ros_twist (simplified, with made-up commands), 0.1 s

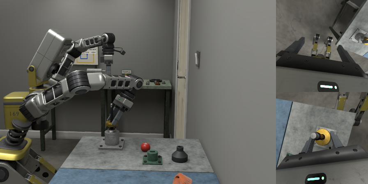R 408 -248 920, -52 -15 -84, -28 96 0, 53. L 402 89 1088, 0 0 -100, 0 -100 0, 110. Base. Camera 360 -1569 1294, 12 98 -18, 99 -12 1

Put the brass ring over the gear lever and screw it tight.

right_twist: {linear: {x: 0.000, y: 0.001, z: -0.058}, angular: {x: -0.01, y: 0.01, z: 0.09}}
right_gripper: {position: 0.043}
left_twist: {linear: {x: 0.000, y: 0.000, z: 0.000}, angular: {x: 0.00, y: 0.00, z: 0.00}}
left_gripper: {position: 0.110}
cmd_vel: {linear: {x: 0.000, y: 0.000}, angular: {z: 0.00}}
